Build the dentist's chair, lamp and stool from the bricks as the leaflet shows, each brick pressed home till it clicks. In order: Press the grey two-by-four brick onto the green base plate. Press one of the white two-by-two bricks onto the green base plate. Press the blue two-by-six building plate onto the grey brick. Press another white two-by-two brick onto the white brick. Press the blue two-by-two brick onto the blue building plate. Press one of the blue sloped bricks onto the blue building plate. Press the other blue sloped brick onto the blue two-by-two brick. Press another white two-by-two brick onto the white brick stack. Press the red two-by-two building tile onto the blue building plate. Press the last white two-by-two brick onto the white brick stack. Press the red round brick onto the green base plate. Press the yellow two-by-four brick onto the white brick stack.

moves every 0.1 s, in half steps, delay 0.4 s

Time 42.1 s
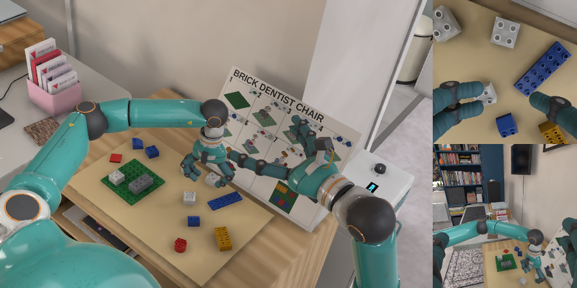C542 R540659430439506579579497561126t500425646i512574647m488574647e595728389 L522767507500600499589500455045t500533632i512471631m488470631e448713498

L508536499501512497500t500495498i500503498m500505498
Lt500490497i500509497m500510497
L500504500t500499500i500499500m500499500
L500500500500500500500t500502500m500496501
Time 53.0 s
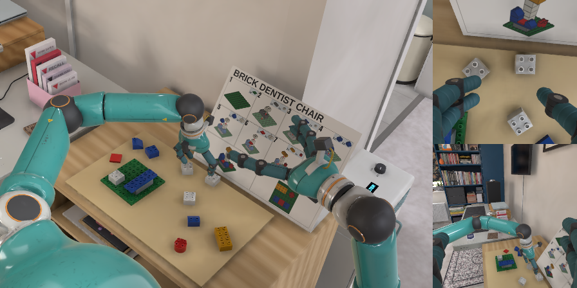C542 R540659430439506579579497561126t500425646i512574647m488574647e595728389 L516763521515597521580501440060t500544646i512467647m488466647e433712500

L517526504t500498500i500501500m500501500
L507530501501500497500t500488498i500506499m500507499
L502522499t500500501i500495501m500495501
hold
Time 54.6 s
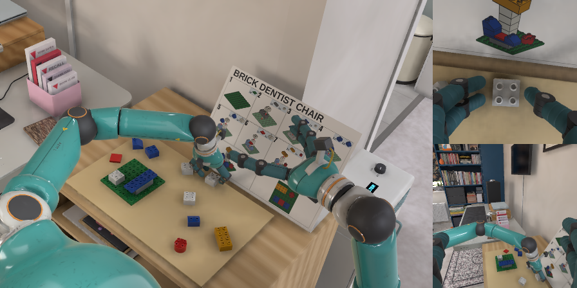C542 R540660430439506579579497561126t500425646i512574647m488574647e595728389 L525777523519594528581501442044t500531645i512470647m488470647e440720499

Lt500492500i500508500m500509500
Lt500488500i500512500m500512500
Lt500497500i500501500m500502500
Lt500492497i500507498m500507498
Lt500482493i500514495m500514495
Lt500471487i500523492m500523491
L498488501i500523492m500523492
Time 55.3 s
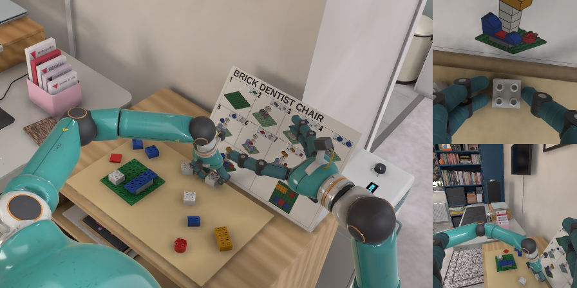C542 R540659430439506579579497561126t500425646i512574647m488574647e595728389 L525777523519594527581501442029t500524646i512477647m488477647e439720499

L496466500
L478454499500502500500
L446460495m500522491e444470506
L417472494500504500500
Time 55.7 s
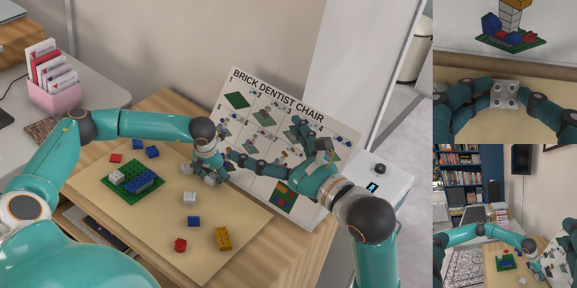C542 R540659430439506579579497561126t500425646i512574647m488574647e595728389 L525777523519594527581501442025t500521644i512478646m488478646e439719499

L402482494500506500500
L397490491498506501500
L398490491498504501500
L401490492498504501500
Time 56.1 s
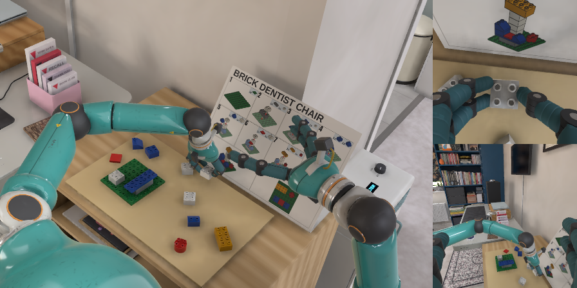C542 R540659430439506579579497561126t500425646i512574647m488574647e595728389 L517768523519594528581501441025t500521644i512479646m488479646e428714501

L399490492499506503500
L399490492
L399490492498504501500
L399492492500506500500
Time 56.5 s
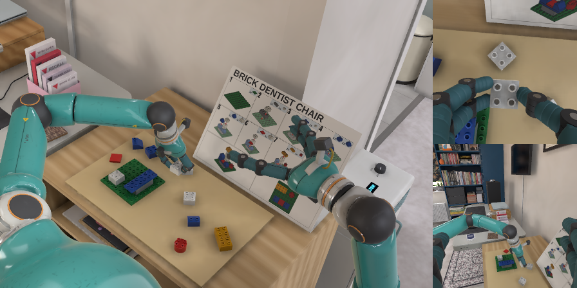C542 R540660430439506579579497561126t500425646i512574647m488574647e595728389 L495766521521594527578500438025t500521644i512479646m488479646e406710498

L401492492500506500500
L419506493
L450526495498502501500
L477530497
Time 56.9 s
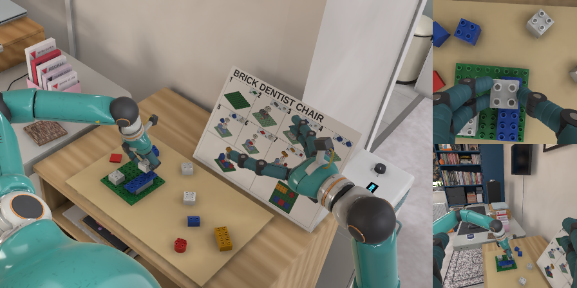C542 R540659430439506579579497561126t500425646i512574647m488574647e595728389 L476764519521594526576501435025t500521644i512479646m488479646e390705492

L494516500
hold
hold
L500500500
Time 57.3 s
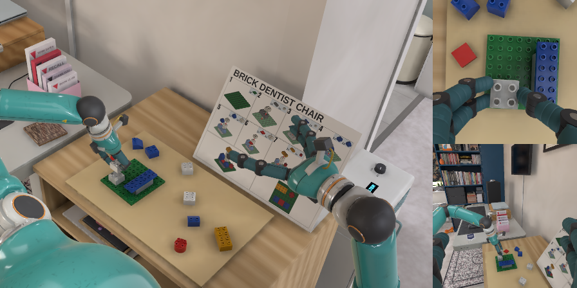C542 R540659430439506579579497561126t500425646i512574647m488574647e595728389 L458767518522595525574501433025t500521644i512479646m488479646e376698481

L500502500503500501500
L501504497505498502500
L503506497505498502500
L503506497505498502500
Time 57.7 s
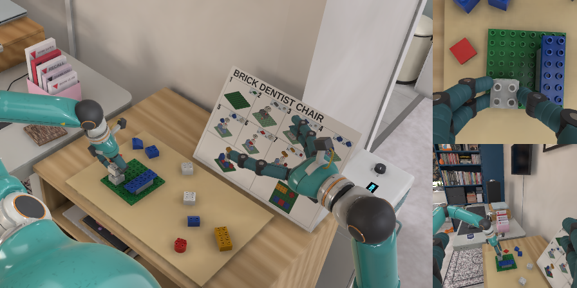C542 R540659430439506579579497561126t500425646i512574647m488574647e595728389 L458768518521595524574501433025t500521644i512479646m488479646e376698481

L501506497504498500500
L501506497
L500508500
L500508500
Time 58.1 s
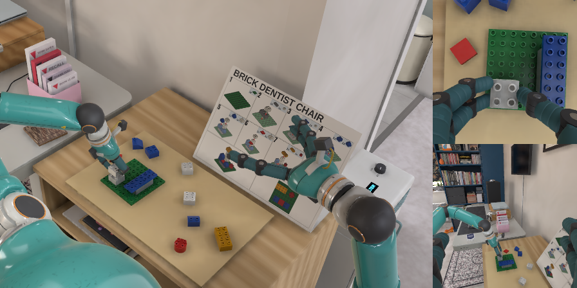C542 R540659430439506579579497561126t500425646i512574647m488574647e595728389 L458768518520594528575504434025t500521644i512479646m488479646e376699481

L500506500
hold
hold
L500506500
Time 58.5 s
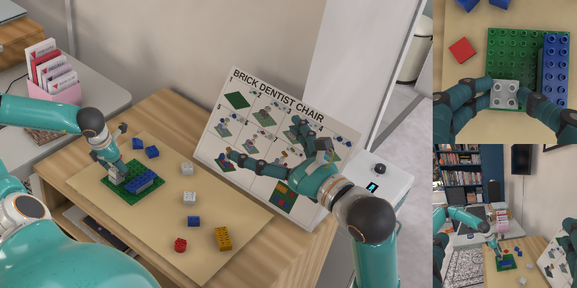C542 R540659430439506579579497561126t500425646i512574647m488574647e595728389 L459770518520593530575505434025t500521644i512479646m488479646e376699482

L500510500
L500514500
L500518500
L500520500
L500520500
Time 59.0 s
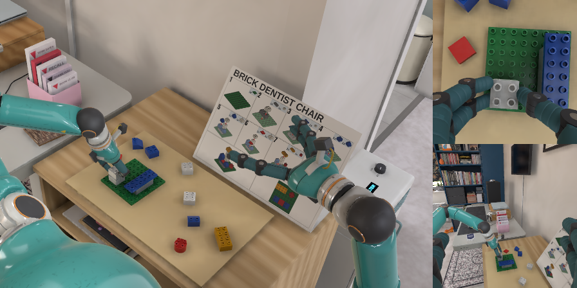C542 R540659430439506579579497561126t500425646i512574647m488574647e595728389 L459770518520593530575505434025t500521644i512479646m488479646e376699482

hold
L498520501499500503500
hold
hold
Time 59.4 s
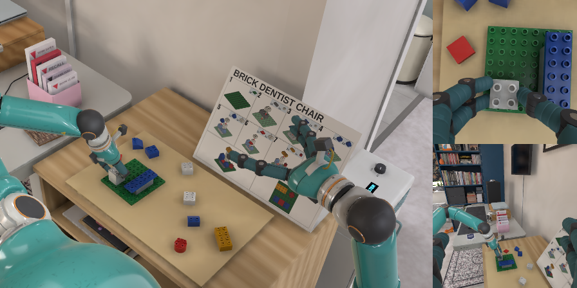C542 R540659430439506579579497561126t500425646i512574647m488574647e595728389 L459771517520593530575505434025t500521644i512479646m488479646e376700482

L498510501t500480491i500517494m500517494
L498502501t500493498i500506499m500506499
L500502500498500501500t500501500i500499500m500499500
L500502500t500502500i500498500m500498500
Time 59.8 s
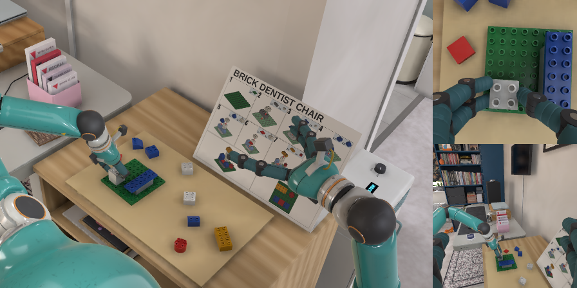C542 R540659429439506579579497561126t500425646i512574647m488574647e595728389 L459771517520593531575506434025t500521644i512478646m488479646e376700482

Lt500503500i500497500m500497500
Lt500503500i500496500m500496500
L500500500t500503500
Li500497500
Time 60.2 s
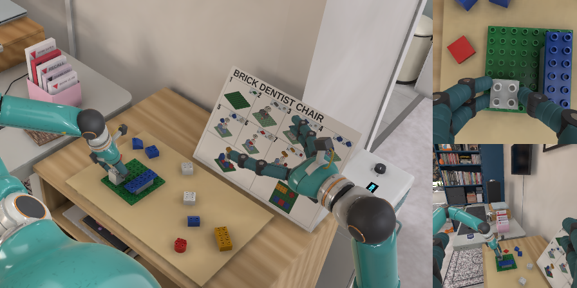C542 R540660430439506579579497561126t500425646i512574647m488574647e595728389 L459771517520593530575505434028t500523644i512477647m488477646e376700482

L501496502t500505501i500496500m500496500
L504478505498496501500
L509462511496488500500t500504501
L524468531490466498500e532504525
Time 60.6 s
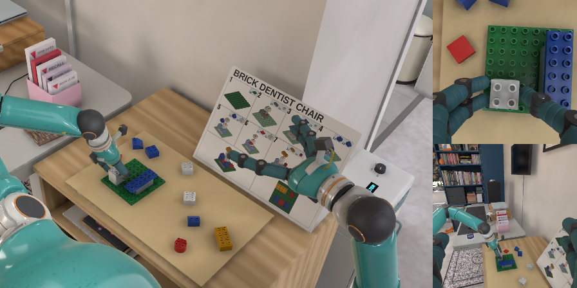C542 R540659430439506579579497561126t500425646i512574647m488574647e595728389 L458771517520593530575505434035t500526644i512473647m488473646e376700482

L538484554483442496500e561526548
L547496565481430497500e580536555
L546506563482428499500e586532551
L549506564487428501500
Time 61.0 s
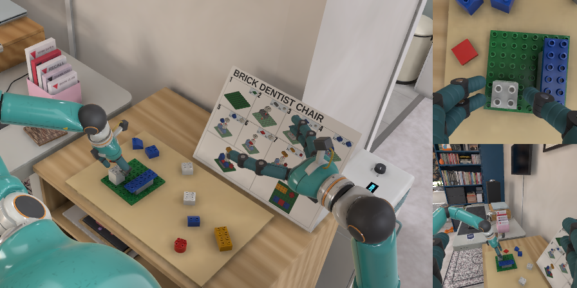C542 R540659430439506579579497561126t500425646i512574647m488574647e595728389 L459767519518594529578504437043t500530645i512470647m488470646e377699483

L549504564490426502500
L547508565491426504500
L543508562493430505500
L533516547497446503500
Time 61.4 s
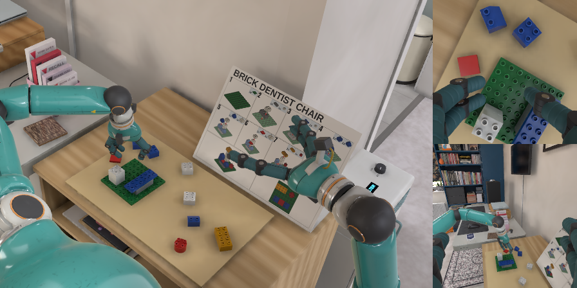C542 R540660430439507579579497561126t500425646i512574647m488574647e595728389 L468765531508597523598497480044t500531645i512470647m488470646e393705493

L521522530501466502500
L509516516501484502500
hold
L501500502502500499500
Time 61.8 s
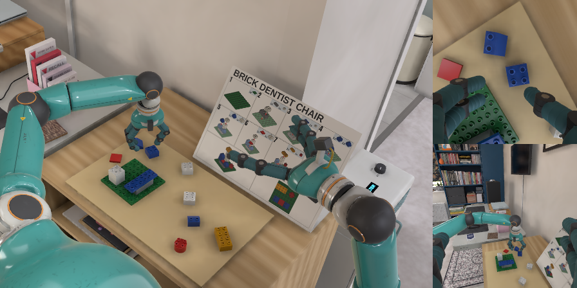C542 R540659430439507579579497561126t500425646i512574647m488574647e595728389 L478767544495599516594500534044t500531645i512470647m488470646e415711500

L500500500
hold
L500504500
L497516499503498501500
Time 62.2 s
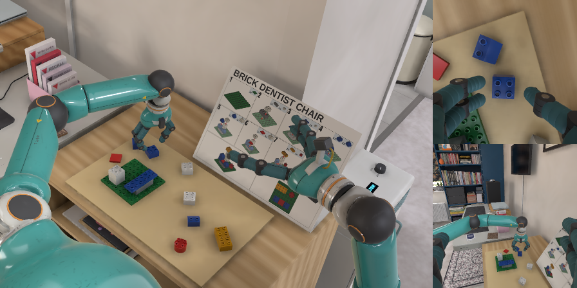C542 R540659430439506579579497561126t500425646i512574647m488574647e595728389 L481770548491599514587501549044t500531645i512470647m488470646e422713501

L494528496
L496532495
L499530498
L500520500
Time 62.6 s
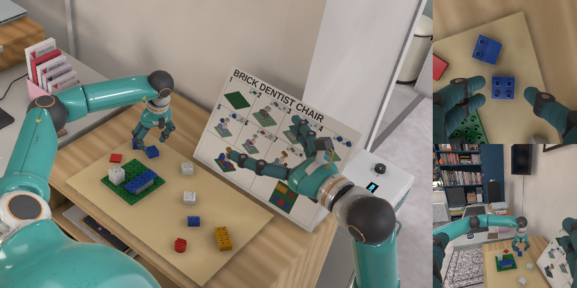C542 R540659430439506579579497561126t500425646i512574647m488574647e595728389 L481770548491599515587500549044t500531645i512470647m488470646e422713501

hold
L500500500502500499500
hold
hold
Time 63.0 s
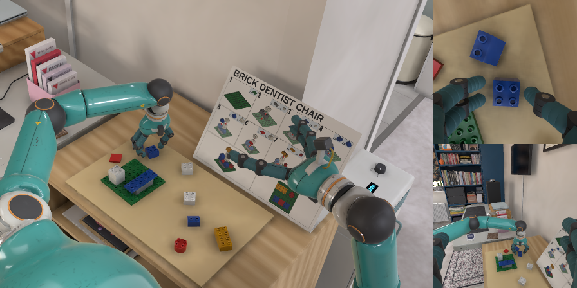C542 R540659430439506579579497561126t500425646i512574647m488574647e595728389 L480777548491598516587500549044t500531645i512470647m488470646e421716500

Lt500496500i500504500m500504500
Lt500488500i500512500m500512500
Li500512500
Lt500496499i500503499m500503499
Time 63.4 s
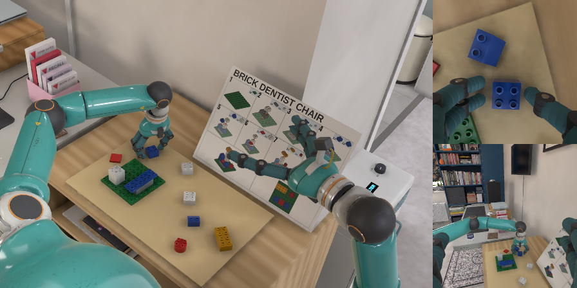C542 R540659430439506579579497561126t500425646i512574647m488574647e595728389 L480777548491598516587500549044t500531645i512470647m488470646e421716500

Lt500488495i500509497m500508497
Lt500477490i500517494m500516494
L500496500t500472487i500522492m500521492
L498478496500504500500m500521492
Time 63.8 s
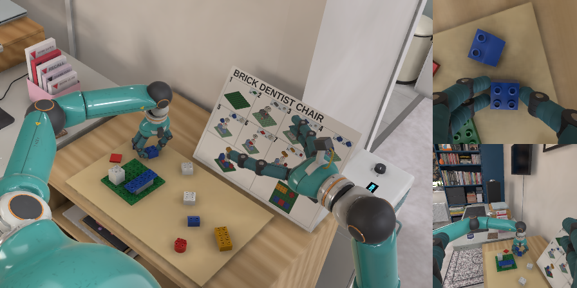C542 R540659430439506579579497561126t500425646i512574647m488574647e595728389 L480777548491598516587500549028t500523646i512477647m488477647e421716500

L497458488498510501500t500473487i500523491m500523492
L490456461496534500500
L483466433496558500500
L477478419496572500500
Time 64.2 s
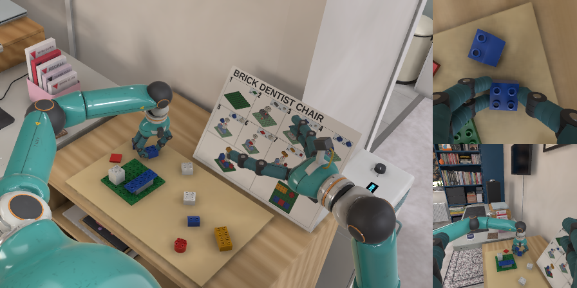C542 R540659430439506579579497561126t500425646i512574647m488574647e595728389 L480777548491598516587500549025t500521644i512478646m488478646e421716500

L479482413496578500500
L479484413498578501500
L479484413500578500500e439474480
L479484413500576500500e442472475
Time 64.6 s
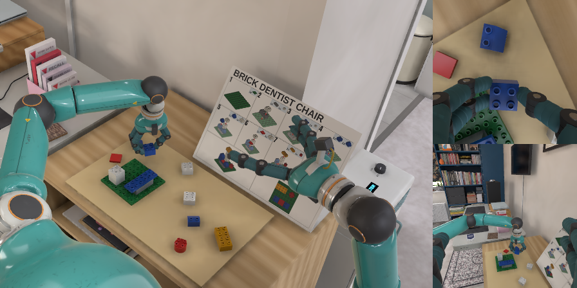C542 R540659430439506579579497561126t500425646i512574647m488574647e595728389 L478768538496599517598501520025t500521644i512478646m488478646e409711499

L479488418500572500500e451474475
L483506440500554500500
L491518463499532498500
L497518482499514498500
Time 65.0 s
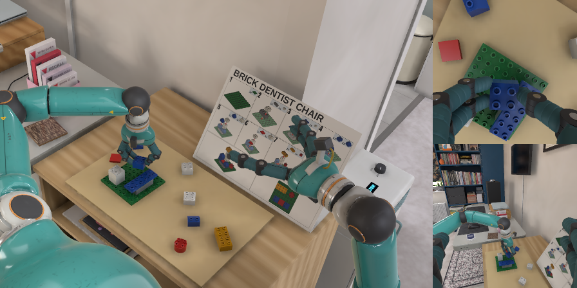C542 R540659430439506579579497561126t500425646i512574647m488574647e595728389 L474765521504599516595501470025t500521644i512478646m488478646e398707495

L498508496500504500500
hold
L500500500
hold
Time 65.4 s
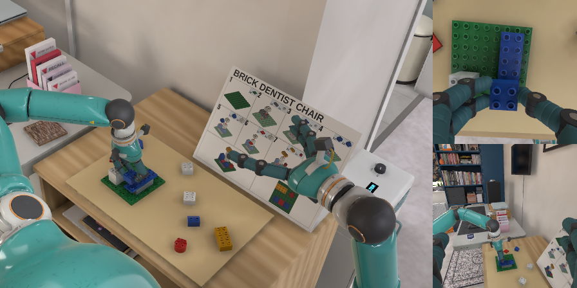C542 R540659430439506579579497561126t500425646i512574647m488574647e595728389 L470766508510598514576502434025t500521644i512478646m488478646e390704491

L504504500501500502500
L507508501502500504500
L505510502
L503508501
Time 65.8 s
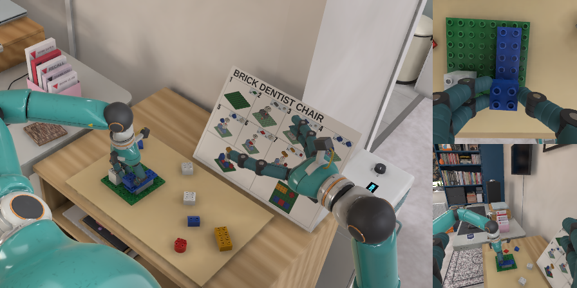C542 R540659430439506579579497561126t500425646i512574647m488574647e595728389 L470766507511598514574502433025t500521644i512478646m488478646e389704491

L500508500
L500508500
hold
hold
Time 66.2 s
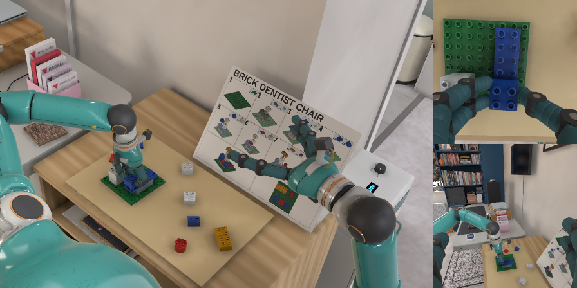C542 R540660430439506579579497561126t500425646i512574647m488574647e595728389 L471768508509599515574503433025t500521644i512478646m488478646e391705492

L499504498
L500504496t500474488m500523491
hold
L501504497
L499506498
L500510500
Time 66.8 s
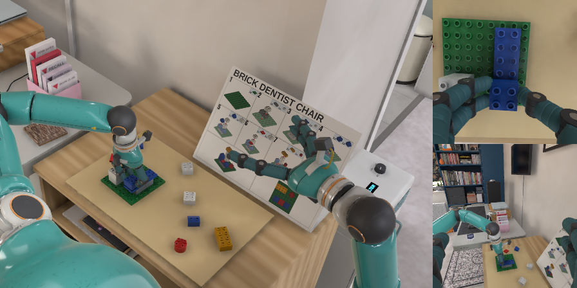C542 R540659430439506579579497561126t500425646i512574647m488574647e595728389 L471769507509598515574503433025t500520644i512478646m488478646e391705492

L500514500
L499516498
L499518498
L499520498
hold
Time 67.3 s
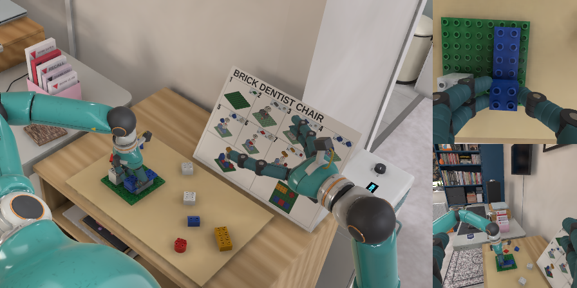C542 R540659430439506579579497561126t500425646i512574647m488574647e595728389 L471769507509598515574503433025t500520644i512478646m488478646e391705492

Li500522492m500522492
hold
hold
L500510500t500486495i500512497m500512497
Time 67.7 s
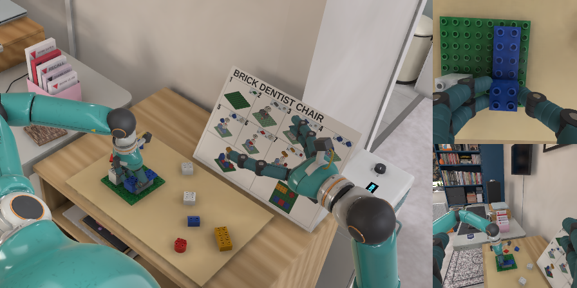C542 R540659429439506579579497561126t500425646i512574647m488574647e595728389 L471770507509598516574504433025t500520644i512478646m488478646e391706492

L500502500t500501500i500501500m500501500
L500500500t500501500i500499500m500499500
Lt500502500i500498500m500498500
Lt500503500i500497500m500497500
Lt500503500i500497500m500497500
Lt500503500i500497500m500497500
Lt500503500
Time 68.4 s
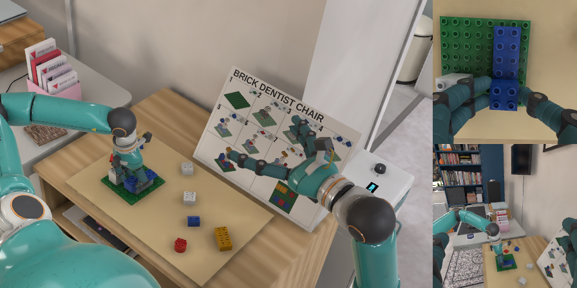C542 R540659430439506579579497561126t500425646i512574647m488574647e595728389 L471770507509598515574503433029t500523644i512476646m488476646e391706492

L500496500t500505501i500496500m500496500
L502474499t500505501
L509454496498496501500
L536458483494480500500
L564474467489464500500
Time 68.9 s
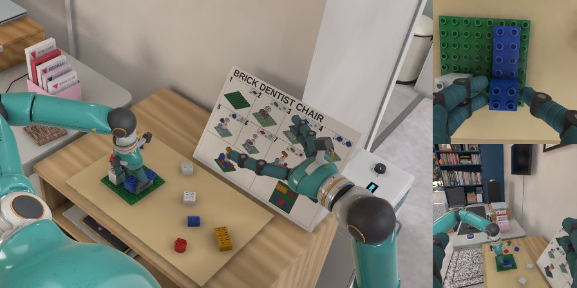C542 R540659430439506579579497561126t500425646i512574647m488574647e595728389 L471770507509598515574503433036t500526645i512473646m488473646e391706492

L582494459487456501500
L589510454487452501500e601518529
L593516452488450503500
L593516452490448502500
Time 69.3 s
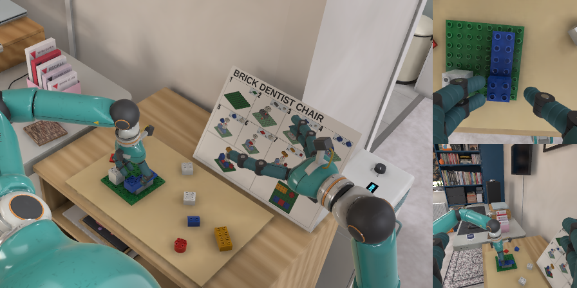C542 R540659430439506579579497561126t500425646i512574647m488574647e595728389 L476762504508599513581501441044t500531645i512470646m488470646e399706496

L593518452489448505500
L587518455491452504500
L566526466493462503500
L539530479496478502500
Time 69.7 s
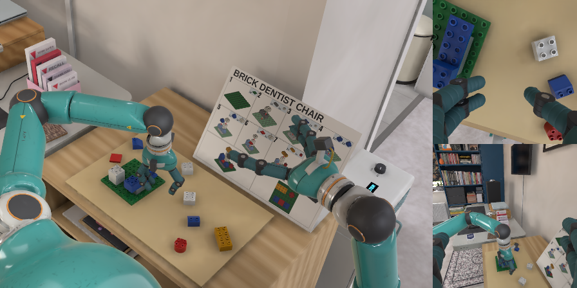C542 R540659430439506579579497561126t500425646i512574647m488574647e595728389 L493763496504600507595498469044t500531645i512470646m488470646e416709500

L516520491497490499500
hold
L500500500
hold
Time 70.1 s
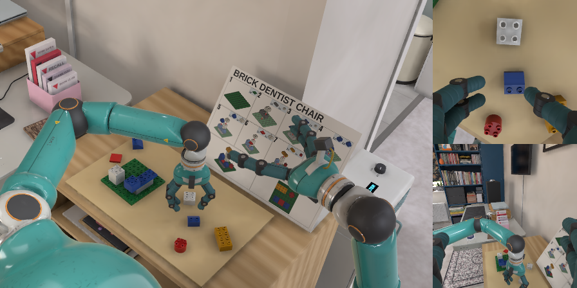C542 R540660430439506579579497561126t500425646i512574647m488574647e595728388 L511768486499600500600501503044t500531645i512470646m488470646e437714500

L500504500
L498516501503500501500
L499530503504500500500
L500536500
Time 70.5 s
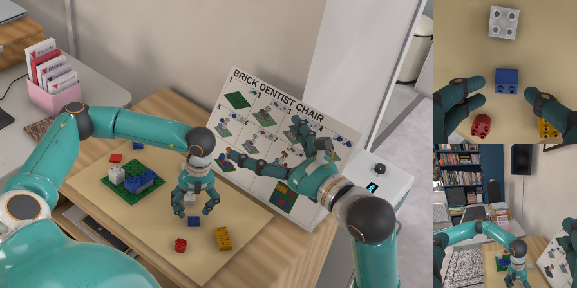C542 R540659430439506579579497561126t500425646i512574647m488574647e595728389 L513770485500600499600500507044t500531645i512470646m488470646e439715500

L500534500502500499500
L500520500
hold
hold
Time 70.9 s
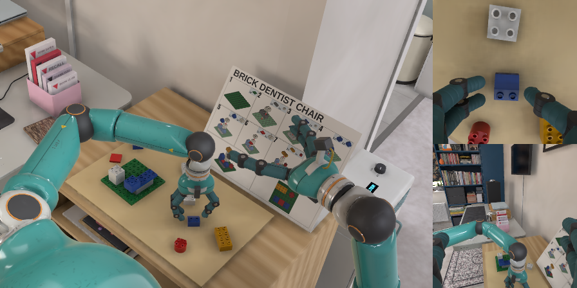C542 R540659430439506579579497561126t500425646i512574647m488574647e595728389 L513775485500600501600500507044t500531645i512470646m488470646e439717499

Lt500496500i500504500m500504500
Lt500488500i500512500m500512500
hold
Lt500497499i500502499m500502499
Lt500488495i500509497m500508497
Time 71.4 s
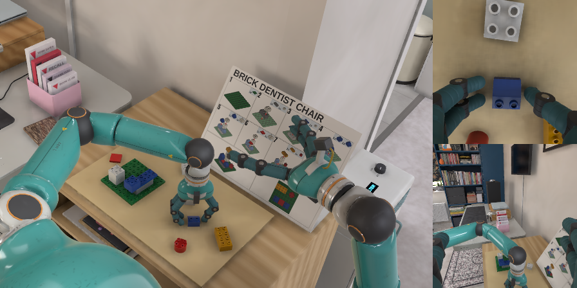C542 R540659430439506579579497561126t500425646i512574647m488574647e595728389 L513778485500600502600500507044t500531645i512470646m488470646e439719499

Lt500477490i500517494m500516494
L500496500t500472487i500522492m500522492
L497478503500502500500i500522492
L491458510500506500500i500523492m500522492
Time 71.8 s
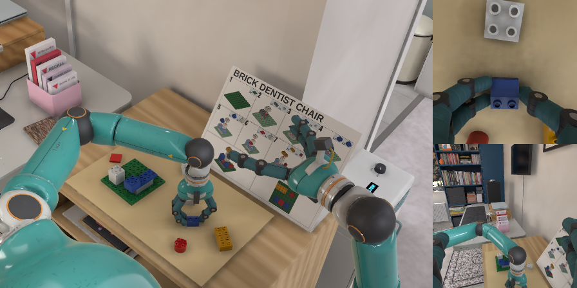C542 R540659430439506579579497561126t500425646i512574647m488574647e595728389 L513778485500600502600500507029t500523646i512477646m488477646e439719499

L472456531500522500500
L452464555500538500500e444470506
L435476568499546503500
L431480573499550503500
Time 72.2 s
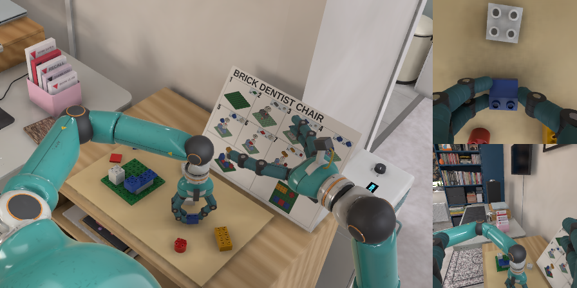C542 R540659430439506579579497561126t500425646i512574647m488574647e595728389 L512775486500600502600500506025t500520644i512478646m488478646e439718499

L431484573500550500500
L430484575500550500500
L431482574501550502500
L434486571501548502500
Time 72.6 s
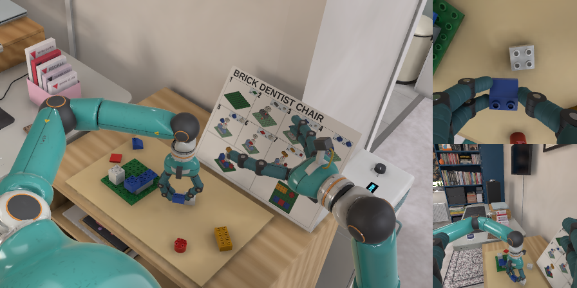C542 R540659430439506579579497561126t500425646i512574647m488574647e595728389 L499767500499600501596501473025t500520644i512478646m488478646e425712501

L454506550500536500500
L473522529500522500500
L488520514
L497508503501502502500
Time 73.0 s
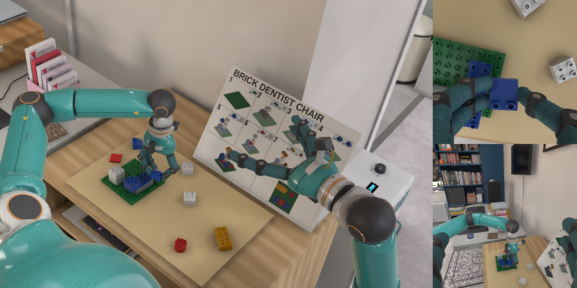C542 R540659430439506579579497561126t500425646i512574647m488574647e595728389 L485764515499600501580501441025t500520644i512478646m488478646e412710499

L500502500
hold
hold
L501502497504502500500
